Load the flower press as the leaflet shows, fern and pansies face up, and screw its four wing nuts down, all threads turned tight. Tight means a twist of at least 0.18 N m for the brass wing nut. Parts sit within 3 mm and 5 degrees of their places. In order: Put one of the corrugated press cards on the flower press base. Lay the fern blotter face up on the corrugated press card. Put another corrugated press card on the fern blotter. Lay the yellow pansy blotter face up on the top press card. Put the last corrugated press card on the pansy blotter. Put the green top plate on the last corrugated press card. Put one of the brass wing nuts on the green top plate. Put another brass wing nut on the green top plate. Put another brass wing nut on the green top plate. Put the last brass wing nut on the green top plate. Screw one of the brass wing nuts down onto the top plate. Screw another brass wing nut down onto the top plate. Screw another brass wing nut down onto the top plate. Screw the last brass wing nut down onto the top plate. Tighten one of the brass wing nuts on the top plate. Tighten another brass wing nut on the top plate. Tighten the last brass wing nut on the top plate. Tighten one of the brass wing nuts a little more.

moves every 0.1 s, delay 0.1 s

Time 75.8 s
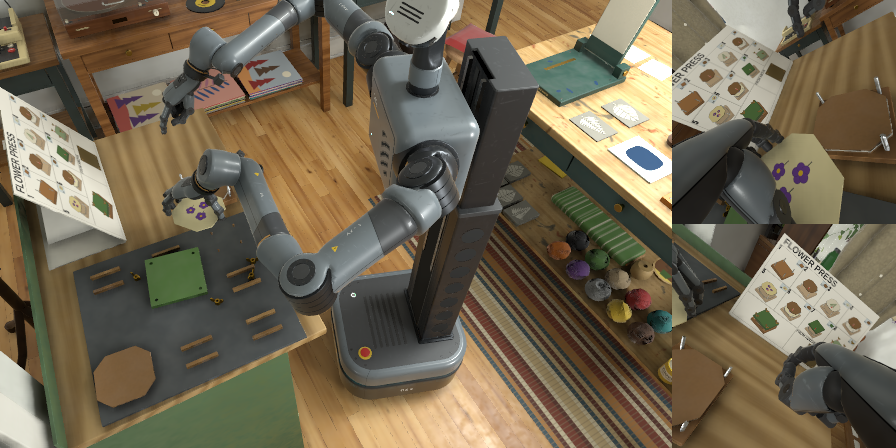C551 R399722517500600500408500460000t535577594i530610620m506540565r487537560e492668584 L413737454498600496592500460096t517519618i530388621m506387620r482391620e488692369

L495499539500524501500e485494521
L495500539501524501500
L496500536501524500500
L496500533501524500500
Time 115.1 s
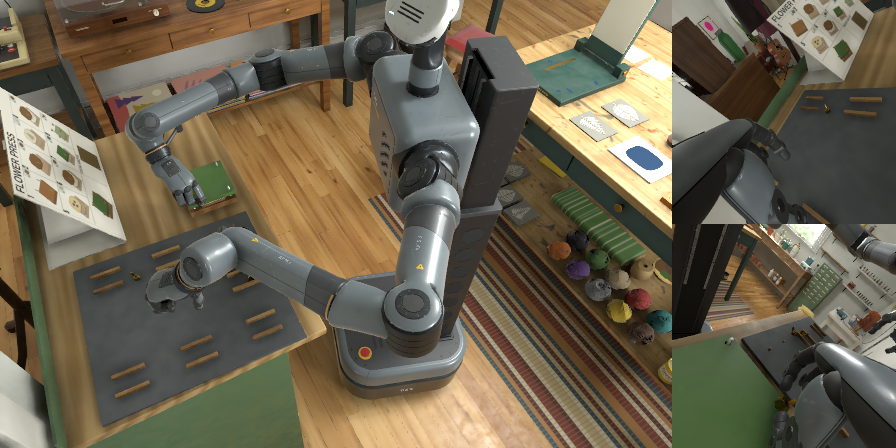C551 R405748469504600494569493428013t517525609i526565609m506544567r487542560e457691531 L420722378500600500599500490037t517490623i527418625m506456575r487459567e529672341

Rm500500505
Rm500499504r500500503
R500495500m500500503
R500486499
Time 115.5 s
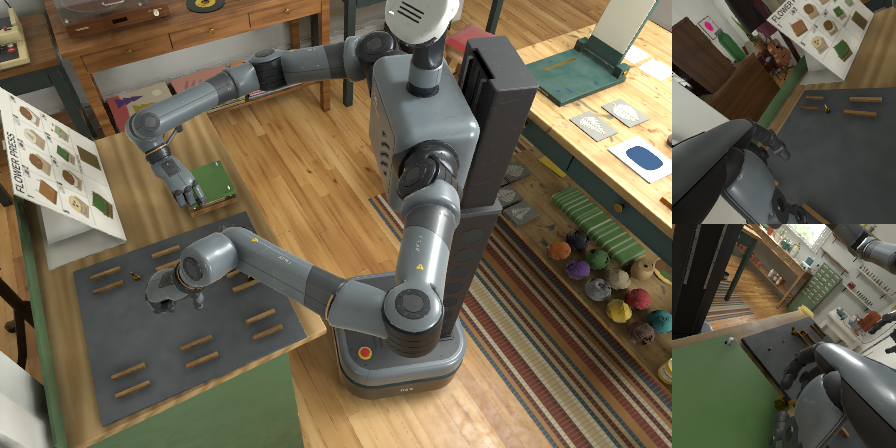C551 R405748469504600494569493428014t517525608i526567609m506544574r487540566e457691531 L420722378500600500599500490037t517490623i527418625m506456575r487459567e529672341

R497481495500503500500m500500501
R494481488500510500500
R490486479500518500500
R485493472500525500500
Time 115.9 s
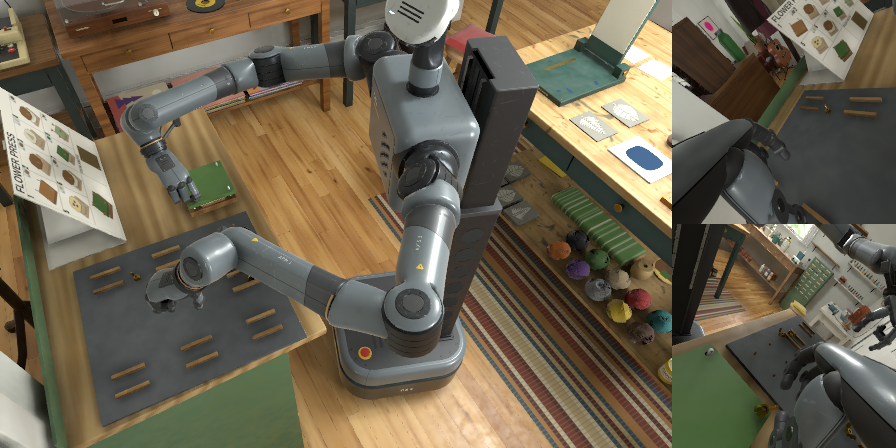C551 R403741465503600494561493421014t517525608i526567609m506544575r487540567e457689532 L420722378500600500599500490037t517490623i527418625m506456575r487459567e529672341

R483499467499529500500e499499497
R483500465499530500500e499498497
R483500465500530500500
R483500465500530501500
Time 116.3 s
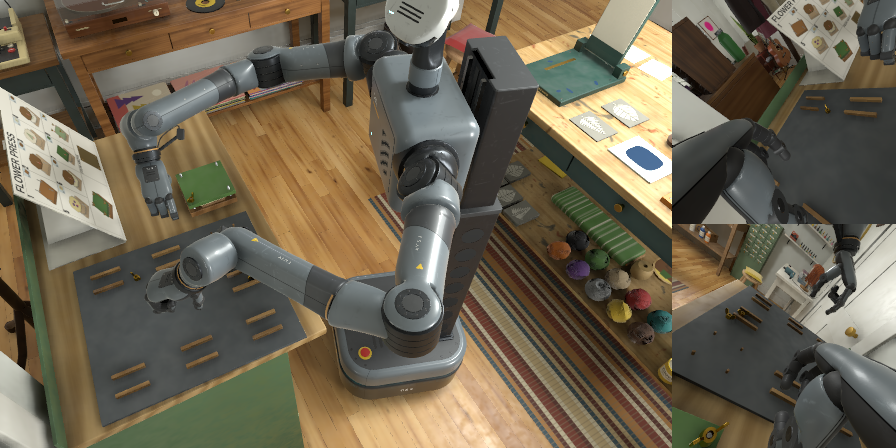C551 R396740451501600493524493403014t517525608i526567609m506544575r487540567e457688530 L420722378500600500599500490037t517490623i527418625m506456575r487459567e529672341

R483500465500530501500
R482500464499531501500
R482500464499530501500
R482500464499530501500
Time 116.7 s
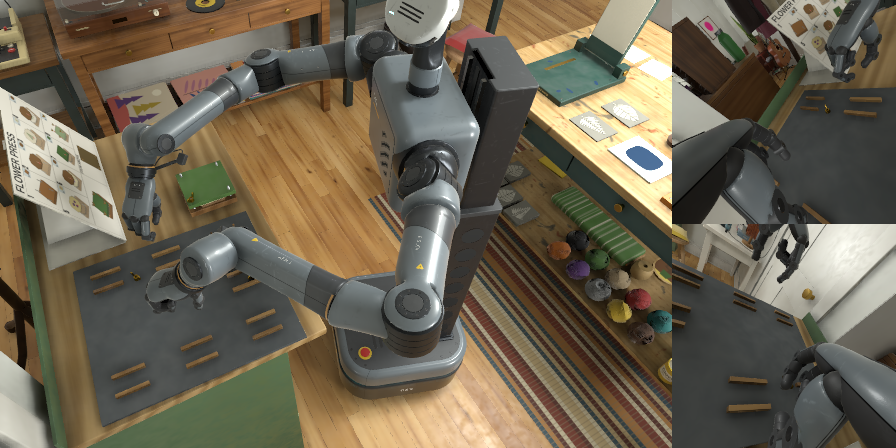C551 R388740436498600494479494402014t517525608i526567609m506544575r487540567e456687525 L420722378500600500599500490037t517490623i527418625m506456575r487459567e529672341

R484501466500530501500e499492473
R486503470500530501500e500493472
R488510477500524501500
R492522484500512501500
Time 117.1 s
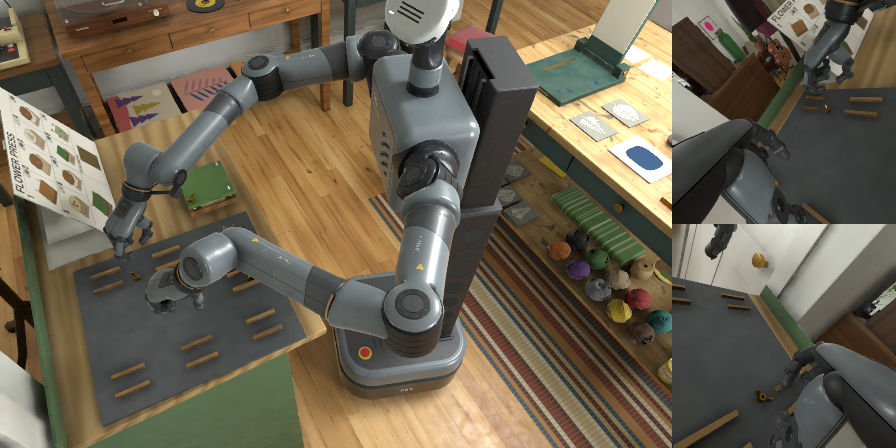C551 R381741423496600495441494420014t517525608i526567609m506544575r487540567e456684513 L420722378500600500599500490037t517490623i527418625m506456575r487459567e529672341

R495527492
R498523497
R499514500
hold
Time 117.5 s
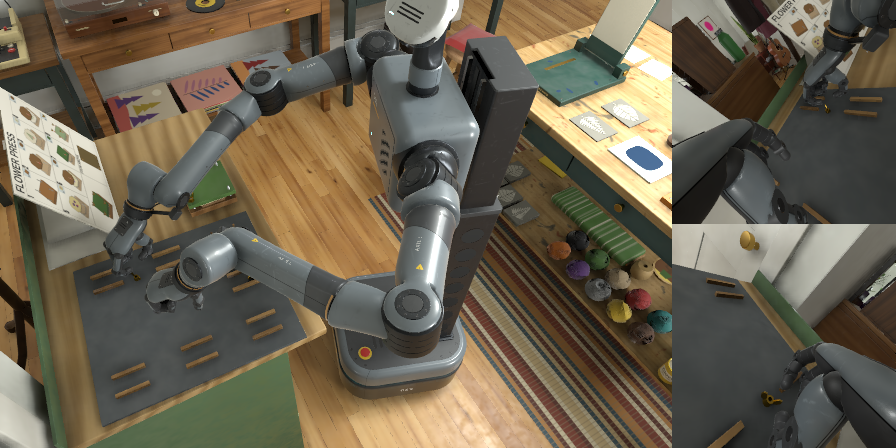C551 R379750420495600496436494423014t517525608i526567609m506544575r487540567e458689505 L420722378500600500599500490037t517490623i527418625m506456575r487459567e529672341

hold
R501500500
hold
hold
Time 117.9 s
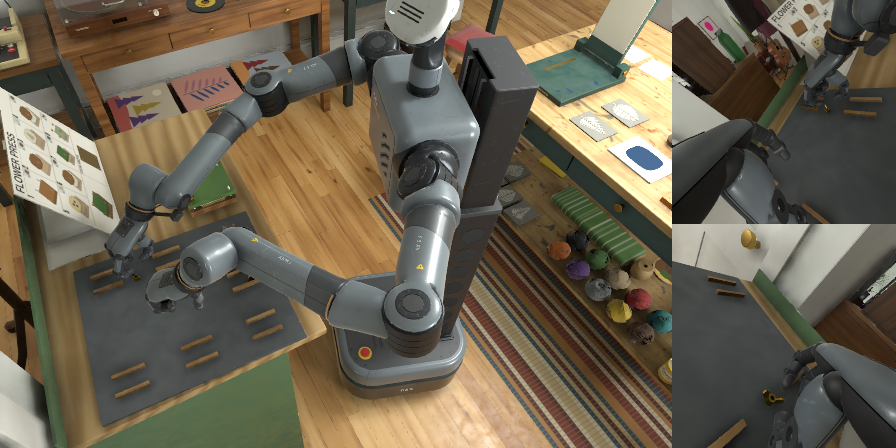C551 R380751420495600496436493423014t517525608i526567609m506544575r487540567e458689504 L420722378500600500599500490037t517490623i527418625m506456575r487459567e529672341

R498504496500501500500t501501500i500498499
R497508493500502500500t501504499i500496498m500500498r500500499
R497511491t501501500i500499500m500500499r500501500
R497512494t501504499i500497499m500500499r500500499
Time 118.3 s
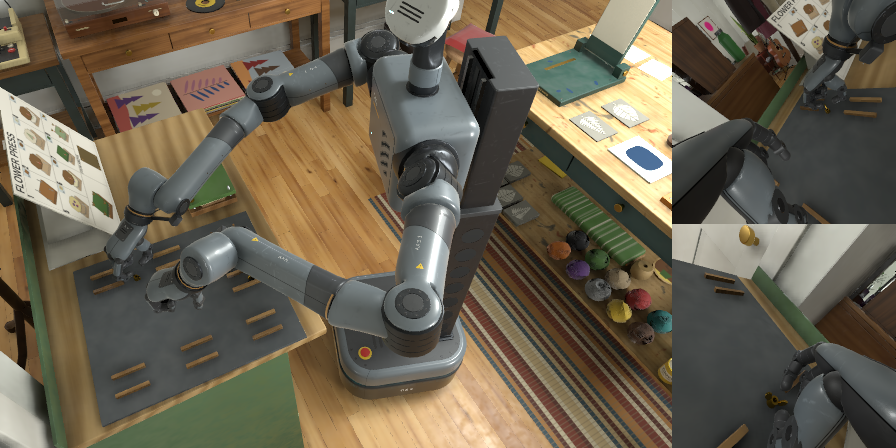C551 R379753418495600496435494425011t518527607i526565608m506544574r487540566e459690501 L420722378500600500599500490037t517490623i527418625m506456575r487459567e529672341

R499512497t500500501i500501501m500500501r500500501
R500512499
R500509500
R500506500
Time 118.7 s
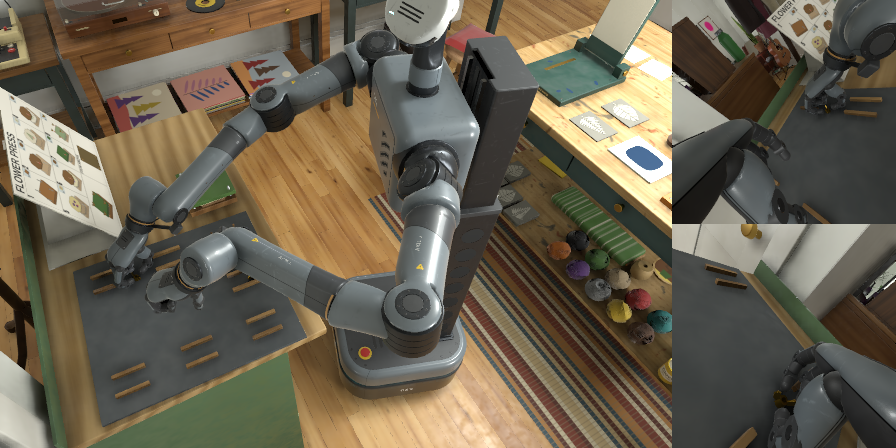C551 R378759416495600496435494425010t518528608i526565609m506544575r487540567e462693494 L420722378500600500599500490037t517490623i527418625m506456575r487459567e529672341

R500504500t499500500
R500503500500501500500
R500503500t499499500
hold
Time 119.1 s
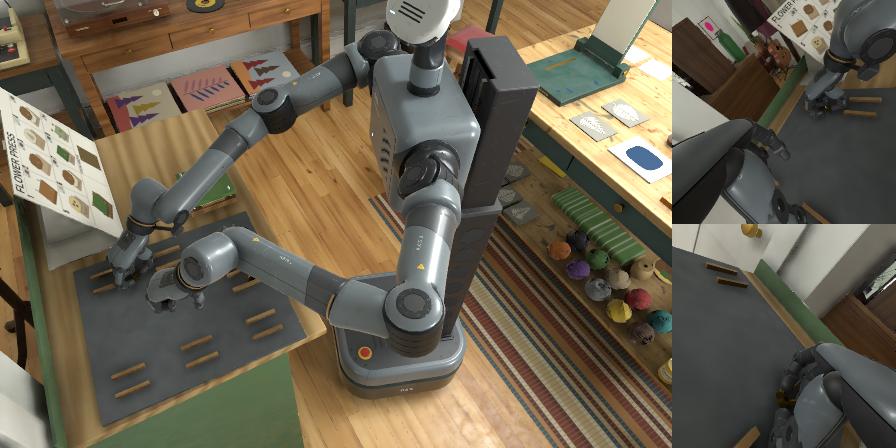C551 R378759416495600496434493425010t517528607i526565609m506544575r487540567e463693493 L420722378500600500599500490037t517490623i527418625m506456575r487459567e529672341

hold
Rt500502501i500497500
R500501500t500504501i500495500
hold
Ri499495500
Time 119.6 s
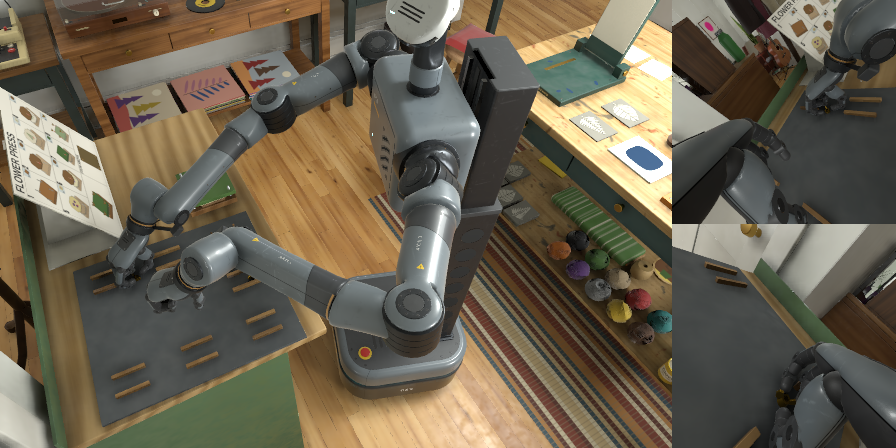C551 R378759416495600496434493425007t517530607i525562609m506544575r487540567e463693494 L420722378500600500599500490037t517490623i527418625m506456575r487459567e529672341

Rt500502500i499495500
R500501500t500502500i500495500
Rt500502500i500495500
R500500500t500499500i500499499r500500499
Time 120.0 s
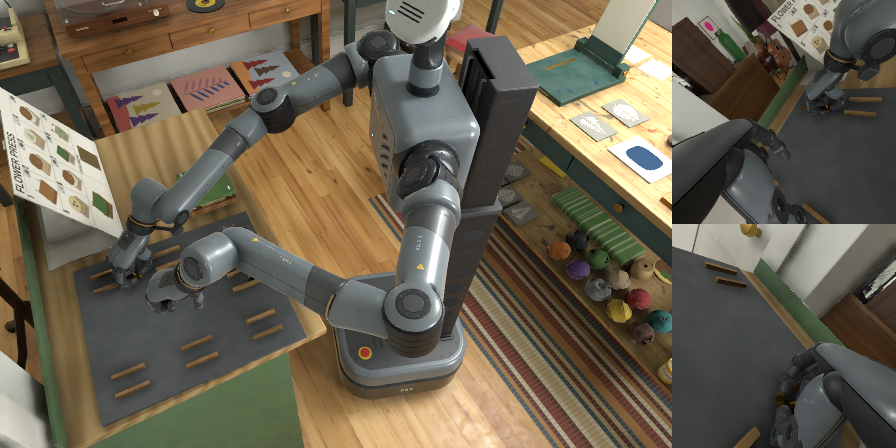C551 R378759416495600496434493425002t517532607i525557609m506544575r487540567e462693494 L420722378500600500599500490037t517490623i527418625m506456575r487459567e529672341

R500496501t501503498i500496497m500500498r500500498
R500491501t501506497i499494495m500500497r500500497
R499484501t501507497r500500497
R501476500t501508497i499492496m500500497r500500497
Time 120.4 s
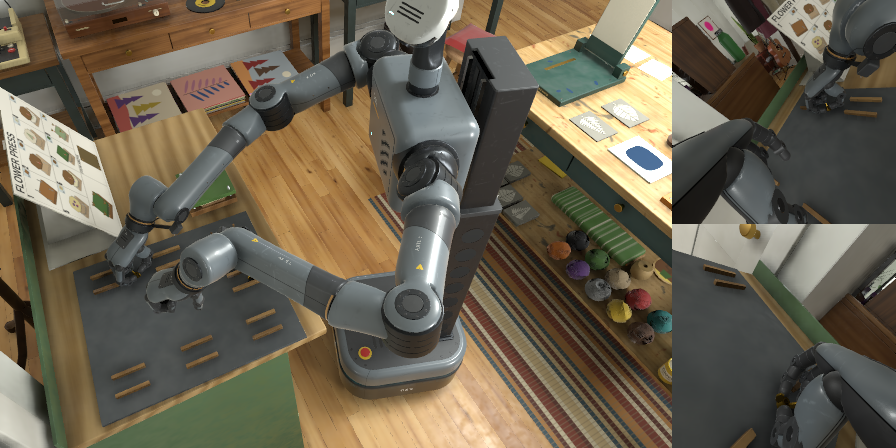C551 R378757417495600496434493425002t517531607i525556609m506544573r487540565e462693495 L420722378500600500599500490037t517490623i527418625m506456575r487459567e529672341

R503465504m500500497r500500497e488481523
R506459509499498500500m500500497r500500497e487477534
R515469522500489500500m500500497r500500497
R523484533500480500500
